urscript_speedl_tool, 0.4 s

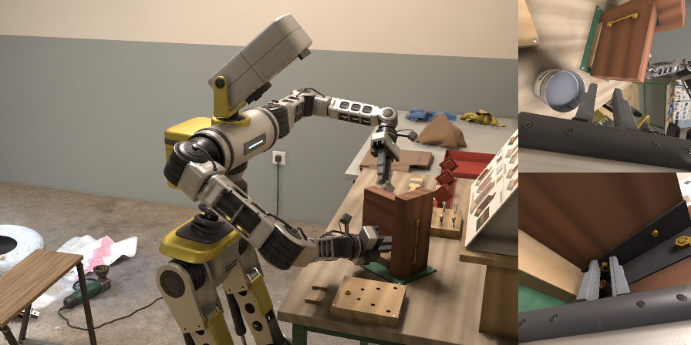R 374 775 1596, 92 13 37, 27 -89 -36, 16. L 378 660 1848, -17 64 -75, -57 -68 -45, 24. Base. Camera 1667, 0 33 94, 100 0 0

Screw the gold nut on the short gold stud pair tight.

speedl(in_tool([-0.004, -0.003, 0.001, -0.10, 0.00, -0.32]), a=5) # right
rq_move(234) # right
speedl(in_tool([0.000, 0.000, 0.000, 0.00, 0.00, 0.00]), a=5) # left
rq_move(199) # left
set_base([0.000, 0.000, 0.000])
